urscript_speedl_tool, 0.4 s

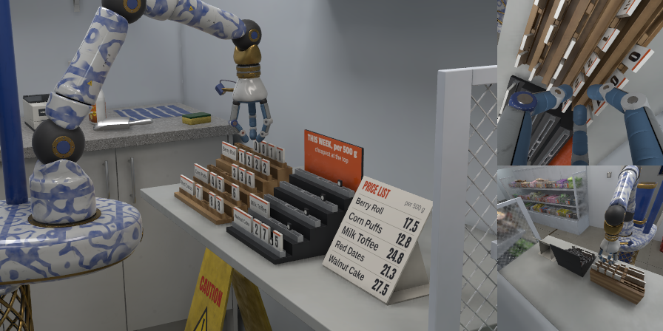R 2 379 1861, 4 100 2, 90 -4 44, 22, tips 0 -19 147, 16 9 146, -16 9 147. Base. Camera 571, -1 24 97, 100 2 0

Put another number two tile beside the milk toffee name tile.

speedl(in_tool([0.059, 0.019, 0.031, -0.01, 0.01, 0.01]), a=5)
rq_move(216)
set_thumb([0.000, 0.000, 0.000])
set_index([0.000, 0.000, 0.000])
set_middle([0.000, 0.000, 0.000])
set_base([0.000, 0.000, 0.000])
